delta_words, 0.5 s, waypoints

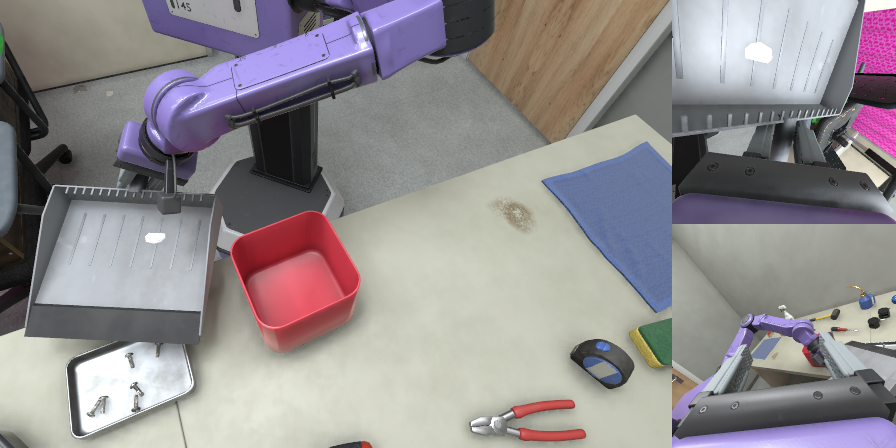R -382 199 512, 86 7 -51, -49 36 -79, 94. L -285 493 380, -60 80 9, -80 -59 -12, 30. Camera 648, 4 84 54, 100 -5 0

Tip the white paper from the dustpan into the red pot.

R away 1 L right 5 up 36 away 22 tipnear 9 ccw 14 tipright 1 close 30
